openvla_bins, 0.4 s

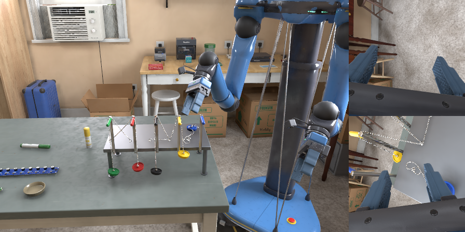R 59 -21 1050, -34 89 -30, -47 11 87, 56. L 380 174 843, -48 83 -28, 12 38 92, 94. Camera 636, 0 -92 -40

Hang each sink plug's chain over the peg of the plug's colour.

133 130 151 154 108 168 153 128 128 128 128 128 128 255
